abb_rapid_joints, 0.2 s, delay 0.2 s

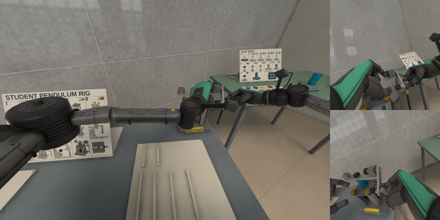R joints 91 57 -77 70 136 -44 7, 684 -227 933, -4 85 -52, 100 4 0, 3, tips 15 34 124, 16 57 126, 6 45 63, -10 43 56, -22 42 51. L joints 103 20 -95 100 -2 -55 118, 633 -140 990, 59 -55 -59, -72 -3 -69, 18, tips 15 -24 124, 15 -70 126, 6 -44 74, -10 -40 66, -22 -39 59. Torso joints 155. Base. Head 6 21. Camera 202 9 1211, 82 10 -57, 10 -99 -3
T_ROB_R: MoveAbsJ [90.9,56.6,-76.6,70.3,136.2,-44.3,7.4], vmax, fine, tool0;
T_ROB_R: g_MoveTo 2.6;
T_ROB_R: Set_thumb [15.2,33.7,124.2];
T_ROB_R: Set_index [15.8,57.3,125.9];
T_ROB_R: Set_middle [6.4,45.2,62.7];
T_ROB_R: Set_ring [-10.5,42.8,56.5];
T_ROB_R: Set_little [-21.9,41.7,51.4];
T_ROB_L: MoveAbsJ [102.8,20.2,-94.5,100.2,-1.6,-55.1,118.2], vmax, fine, tool0;
T_ROB_L: g_MoveTo 18.3;
T_ROB_L: Set_thumb [14.9,-23.7,124.5];
T_ROB_L: Set_index [15.3,-70.1,125.7];
T_ROB_L: Set_middle [6.4,-44.0,74.2];
T_ROB_L: Set_ring [-9.5,-40.2,65.6];
T_ROB_L: Set_little [-21.6,-39.3,59.3];
Set_torso [155.1];
Set_base [0.0,0.0,0.0];
Set_head [6.1,20.7];

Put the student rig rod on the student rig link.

T_ROB_R: MoveAbsJ [90.4,54.6,-76.2,67.4,136.4,-44.8,6.2], vmax, fine, tool0;
T_ROB_R: g_MoveTo 0.0;
T_ROB_R: Set_thumb [17.4,46.6,120.2];
T_ROB_R: Set_index [17.7,43.1,120.8];
T_ROB_R: Set_ring [-10.7,43.0,56.2];
T_ROB_R: Set_little [-21.5,41.7,51.4];
T_ROB_L: MoveAbsJ [102.8,20.2,-94.5,100.3,-1.6,-55.1,118.2], vmax, fine, tool0;
T_ROB_L: g_MoveTo 18.4;
T_ROB_L: Set_thumb [15.0,-23.6,124.5];
T_ROB_L: Set_index [15.2,-69.8,125.7];
T_ROB_L: Set_middle [6.2,-44.1,73.9];
T_ROB_L: Set_ring [-9.6,-40.1,65.6];
T_ROB_L: Set_little [-21.5,-39.5,59.3];
